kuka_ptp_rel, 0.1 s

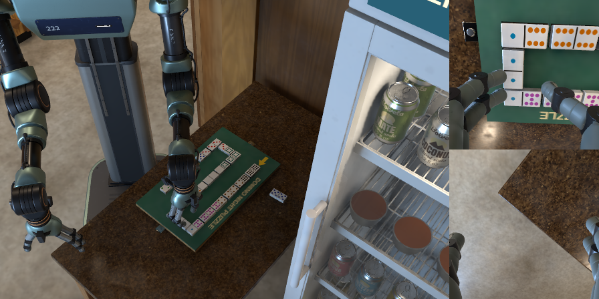R joints 33 -15 57 -12 -91 -82, 580 -108 110, 0 0 -100, 0 100 0, 126, tips 0 -75 146, 12 74 147, -12 74 147. L joints 9 3 85 3 -93 -45, 471 256 56, 1 0 -100, -70 71 -1, 37, tips 0 27 145, 12 -27 147, -12 -26 147. Torso joints 823. Base. Camera 1304 316 1398, -63 4 -78, 7 100 0

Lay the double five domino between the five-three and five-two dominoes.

L: PTP_REL {A1 -0.89, A2 3.03, A3 0.81, A4 2.97, A5 0.04, A6 0.34}
L: GRIP(37.2)
